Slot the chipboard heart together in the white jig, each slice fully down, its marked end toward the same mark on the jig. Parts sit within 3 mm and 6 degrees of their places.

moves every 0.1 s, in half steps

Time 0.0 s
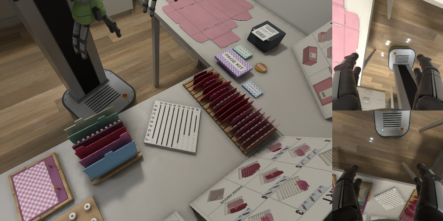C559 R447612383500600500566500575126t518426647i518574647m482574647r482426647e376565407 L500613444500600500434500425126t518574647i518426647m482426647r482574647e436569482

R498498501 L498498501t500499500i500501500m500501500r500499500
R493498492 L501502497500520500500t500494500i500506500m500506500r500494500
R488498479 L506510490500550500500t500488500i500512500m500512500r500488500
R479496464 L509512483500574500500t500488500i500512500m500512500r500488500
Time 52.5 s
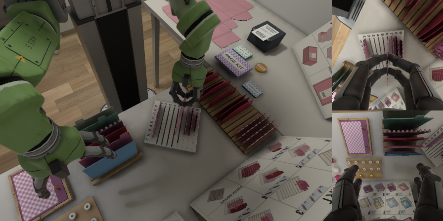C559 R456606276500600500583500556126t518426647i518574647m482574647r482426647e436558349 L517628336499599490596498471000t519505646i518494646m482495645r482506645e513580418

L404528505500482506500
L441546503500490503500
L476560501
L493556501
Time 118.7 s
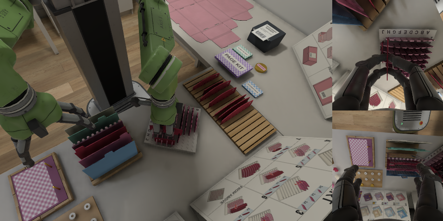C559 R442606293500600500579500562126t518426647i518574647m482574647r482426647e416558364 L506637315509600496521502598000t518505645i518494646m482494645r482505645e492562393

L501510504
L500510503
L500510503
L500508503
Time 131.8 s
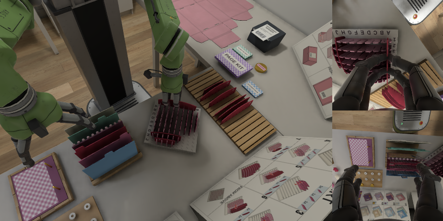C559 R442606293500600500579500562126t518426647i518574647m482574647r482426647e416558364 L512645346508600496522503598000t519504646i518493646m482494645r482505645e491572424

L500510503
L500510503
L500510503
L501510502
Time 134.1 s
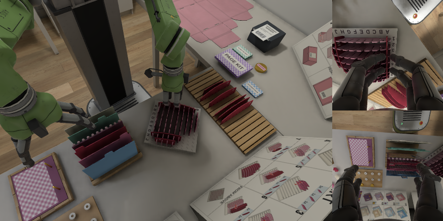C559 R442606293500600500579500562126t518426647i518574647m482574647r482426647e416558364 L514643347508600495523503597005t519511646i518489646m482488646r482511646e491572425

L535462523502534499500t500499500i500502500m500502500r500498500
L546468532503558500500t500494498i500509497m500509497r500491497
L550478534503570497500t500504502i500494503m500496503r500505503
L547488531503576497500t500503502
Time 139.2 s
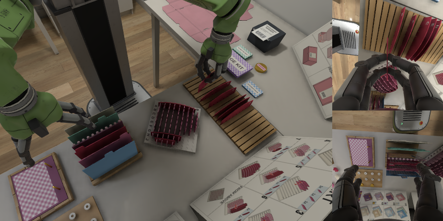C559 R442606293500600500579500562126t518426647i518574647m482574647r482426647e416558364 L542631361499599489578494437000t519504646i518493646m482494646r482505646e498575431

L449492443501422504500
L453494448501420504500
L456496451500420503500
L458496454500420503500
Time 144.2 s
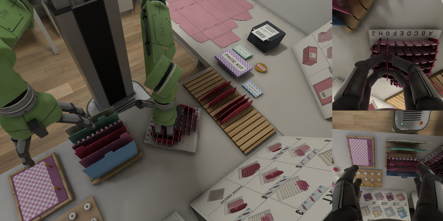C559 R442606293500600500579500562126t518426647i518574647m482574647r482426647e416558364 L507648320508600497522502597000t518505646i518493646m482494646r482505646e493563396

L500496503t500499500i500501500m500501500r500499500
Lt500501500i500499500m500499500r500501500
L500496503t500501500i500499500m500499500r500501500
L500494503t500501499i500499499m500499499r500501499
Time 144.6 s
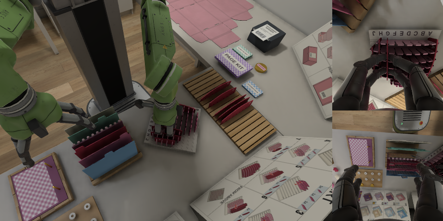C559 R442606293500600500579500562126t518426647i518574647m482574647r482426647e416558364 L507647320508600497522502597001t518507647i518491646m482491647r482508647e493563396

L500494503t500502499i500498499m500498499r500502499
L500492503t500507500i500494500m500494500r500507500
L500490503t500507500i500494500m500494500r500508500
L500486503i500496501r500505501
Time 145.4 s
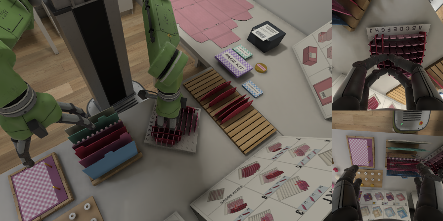C559 R442606292500600500579500562126t518426647i518574647m482574647r482426647e416558364 L511640323508600495531502595000t518507644i518495643m482494643r482506643e493563400

L555478553500550500500t500493497i500510496m500510496r500489496e516522552
L565486561502566499500t500504502i500495503m500495503r500505503e518526555
L569490562502578499500e517522551
L565494561502582499500m500496502e516518547
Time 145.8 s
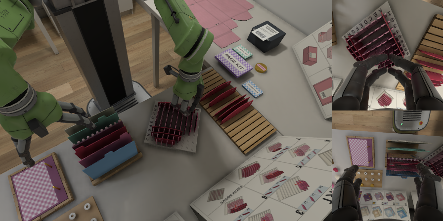C559 R442606293500600500579500562126t518426647i518574647m482574647r482426647e416558364 L524637335505600492573502568003t518510646i518491646m482490646r482509646e497568412

L561496556502582499500i500497501
L558496553500584497500
L557496551500584497500
L555500553502582499500
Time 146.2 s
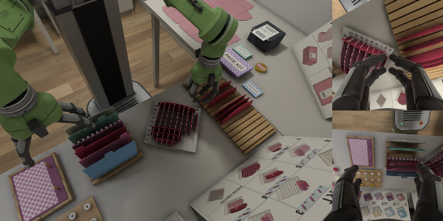C559 R442606293500600500579500562126t518426647i518574647m482574647r482426647e416559364 L537636347500600490599501512005t518511646i518489646m482490647r482511647e500571420

L557502551500582500500
L558504553499582498500
L559506554499584498500
L564506556500584497500
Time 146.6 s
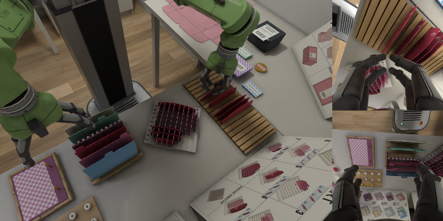C559 R442606293500600500579500562126t518426647i518574647m482574647r482426647e416559364 L548637357495599491591501459005t518511646i518489646m482490647r482511647e504573424

L566508559500580497500
L562516557499568498500
L553524550500552500500
L537530534502532499500
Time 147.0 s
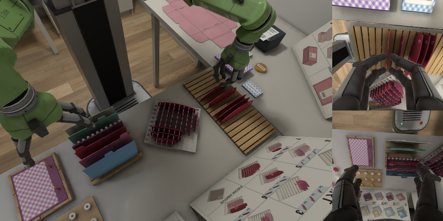C559 R442606293500600500579500562126t518426647i518574647m482574647r482426647e416559364 L562642369490599494558501418005t518511646i518489646m482490647r482511647e510574425

L521528522500514497500
L509520511
L503508503
hold
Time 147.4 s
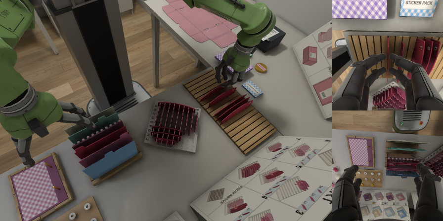C559 R442606293500600500579500562126t518426647i518574647m482574647r482426647e416559364 L564646371491599494555500416005t518511646i518489646m482490647r482511647e512575425

L497500500
L498500501500500500500
hold
hold
hold
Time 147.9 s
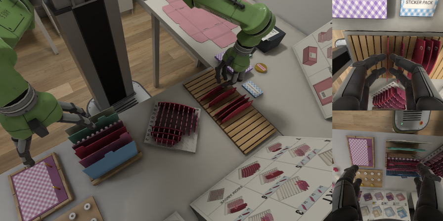C559 R442606293500600500579500562126t518426647i518574647m482574647r482426647e416559364 L564646371491599495555500416005t518511646i518489646m482490647r482511647e512575425

L496506501
L494512500
L496512501
L498510501
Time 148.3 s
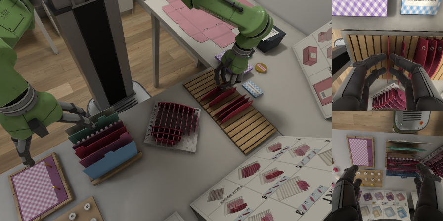C559 R442606293500600500579500562126t518426647i518574647m482574647r482426647e416559364 L564648371491599495555500416005t518511646i518489646m482490647r482511647e512576425

L498510501
L498510501
L497508500
Lt500498500i500502500m500503500r500497500
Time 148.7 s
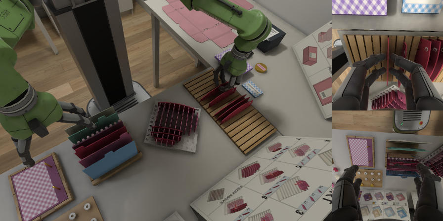C559 R442606293500600500579500562126t518426647i518574647m482574647r482426647e416559364 L564650370491599495555500416005t518511646i518489646m482490647r482511647e512576424

L498500501t500496500i500504500m500505500r500495500
Lt500496500i500504500r500495500
Lt500496500i500505500m500505500r500495500
Lt500499500i500501500m500502499r500497499
Lt500487493i500519490m500520489r500479489
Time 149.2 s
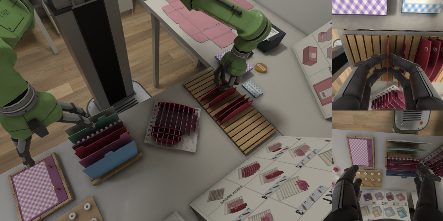C559 R442606293500600500579500562126t518426647i518574647m482574647r482426647e416559364 L564650370491599494555500416000t518508647i518492647m482492648r482508648e512576424

Lt500476484i500535475m500536474r500464474
Lt500468477i500544463m500545462r500455461
L498496501t500470479i500542465m500544464r500456463
L498484501r500457464
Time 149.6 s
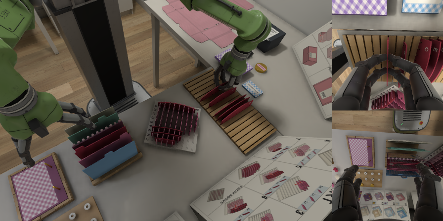C559 R442606293500600500579500562126t518426647i518574647m482574647r482426647e416559364 L563650370491599495555500416000t518505645i518494645m482494646r482505646e512576424

L498468501i500542466
L494454500
L489442496
L480434488
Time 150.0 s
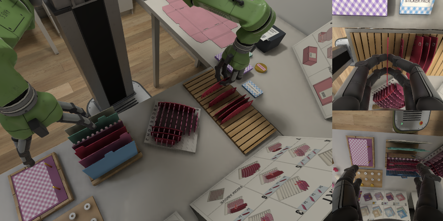C559 R442606293500600500579500562126t518426647i518574647m482574647r482426647e416559364 L562641370492599494555500416000t518505645i518494645m482494646r482505646e510575425

L466434482500496500500
L452450475501472502500
L441470471501444502500
L440486470500428503500
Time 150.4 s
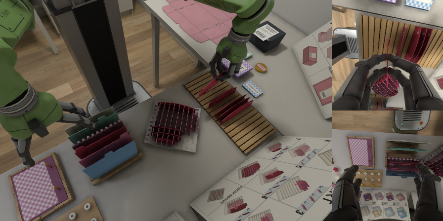C559 R442606293500600500579500562126t518426647i518574647m482574647r482426647e416559364 L553631365493600493571500430000t518505645i518494645m482494646r482505646e505572426

L443492473500424503500
L447496474500422503500
L451496476500420503500
L455496478500420503500
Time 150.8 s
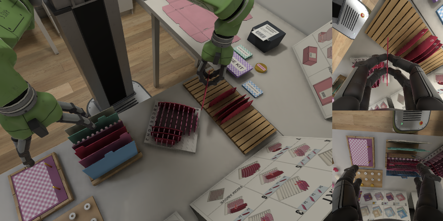C559 R442606293500600500579500562126t518426647i518574647m482574647r482426647e416559364 L542630358497599490598501481000t518505645i518494645m482494646r482505646e499570428

L455496478500420500500
L455498478500420500500
L455500478498420501500
Re502498499 L455502478498420501500e488498492
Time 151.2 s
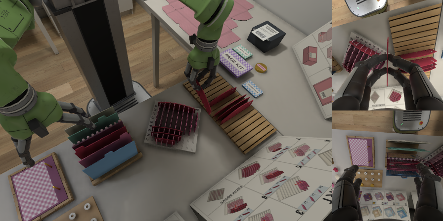C559 R442606293500600500579500562126t518426647i518574647m482574647r482426647e417559364 L532629353504599490592500540000t518505645i518494645m482494646r482505646e496569428

L452504478500420503500
L450502475500420503500
L448502473498422501500
L444502471498426501500
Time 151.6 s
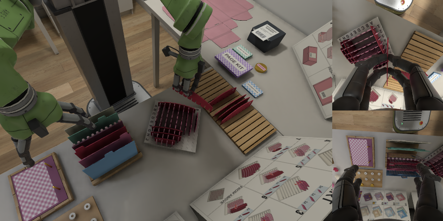C559 R442606293500600500579500562126t518426647i518574647m482574647r482426647e416558364 L522630347508599494554501584000t518505645i518494645m482494646r482505646e493567425

L444506471498434501500
L454510476498456501500
L469512485500478500500
L485510495
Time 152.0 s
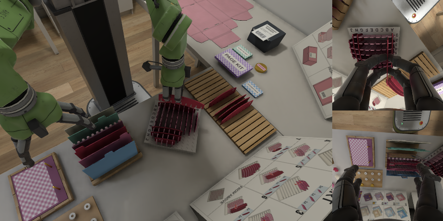C559 R442606293500600500579500562126t518426647i518574647m482574647r482426647e416558364 L512632342510599497522501598000t518505645i518494645m482494646r482505646e491565420

L496506501
L500502503498500501500
L500500503
L500500503
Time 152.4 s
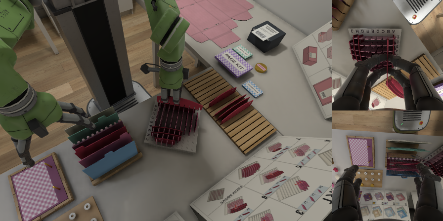C559 R442606293500600500579500562126t518426647i518574647m482574647r482426647e416558364 L511634342509600497521501598000t518505645i518494645m482494646r482505646e491566420

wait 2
L501500502
L501504502498500501500
L500506503
L501508504
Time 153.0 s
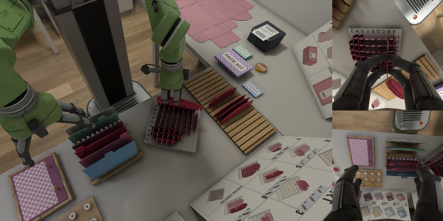C559 R442606293500600500579500562126t518426647i518574647m482574647r482426647e416558364 L512634342509600496521502598000t518505645i518494645m482494646r482505646e492566420

L500510503
L500510503
L500510503
L500510503
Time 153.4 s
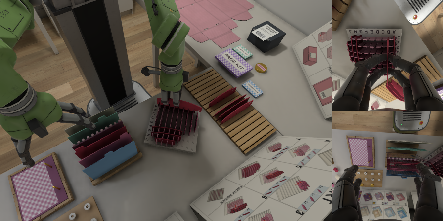C559 R442606293500600500579500562126t518426647i518574647m482574647r482426647e416558364 L512637342509600496521502598000t518505645i518494645m482494646r482505646e492567420

L500510503
L500510503
L500510503
L500510503
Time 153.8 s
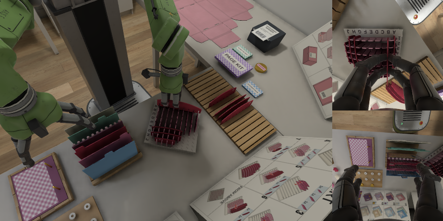C559 R442606293500600500579500562126t518426647i518574647m482574647r482426647e416558364 L512639342509600496521502598000t518505645i518494645m482494646r482505646e492568420

L498510501
L498510501
L500510503
L500510503
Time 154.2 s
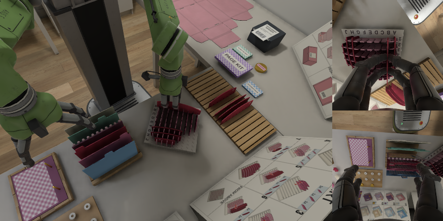C559 R442606293500600500579500562126t518426647i518574647m482574647r482426647e416558364 L511642342509600496521502598000t518505645i518494645m482494646r482505646e492568419

L500510503
L500510503
L500510503
L500510503
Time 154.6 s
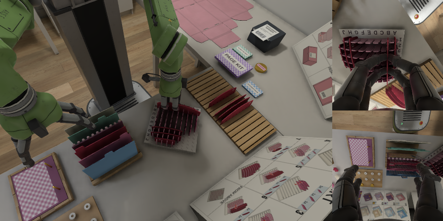C559 R442606293500600500579500562126t518426647i518574647m482574647r482426647e416558364 L511644342509600496521502598000t518505645i518494645m482494646r482505646e492569419

L500510503
L501510502
L500510503
L500510503
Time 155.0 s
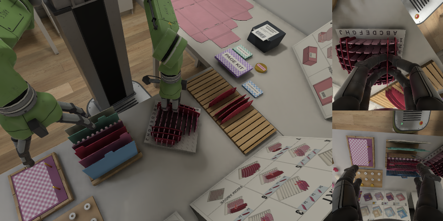C559 R442606293500600500579500562126t518426647i518574647m482574647r482426647e416558364 L512647342509600496521502598000t518505645i518494645m482494646r482505646e492570419

L498508501
hold
hold
hold
L500498503t500484492i500525486m500525486r500475486
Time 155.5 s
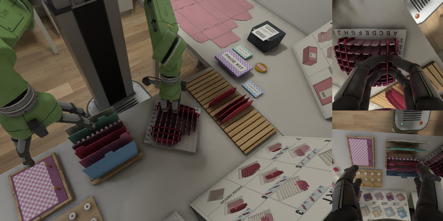C559 R442606293500600500579500562126t518426647i518574647m482574647r482426647e416558364 L511648342509600496521502598000t518505645i518494645m482494646r482505646e492570419

Lt500499500i500501500m500501500r500499500
L500496503t500501500i500499500m500499500r500501500
L500496503t500501500i500499500m500499500r500501500
L500496503t500501499i500499499m500499499r500501499
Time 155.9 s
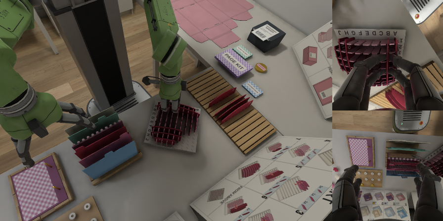C559 R442606293500600500579500562126t518426647i518574647m482574647r482426647e416558364 L511647342509600496521502598000t518507646i518491646m482492647r482507646e492570419

L500494503t500502499i500498499m500498499r500502499
L500492500t500506500i500495500m500494500r500507500
L500490500t500506501i500495500m500494500r500508500
L500486503i500496501r500506501
